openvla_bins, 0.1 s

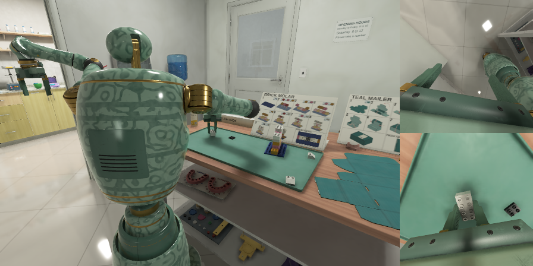R 79 -11 1216, 2 94 35, 99 -7 13, 30. L -811 -199 939, 2 94 34, 100 0 -7, 110. Base. Camera 453, -2 -94 -34

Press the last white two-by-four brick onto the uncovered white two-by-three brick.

137 123 119 128 133 130 0 128 128 128 128 128 128 255 128 128 128
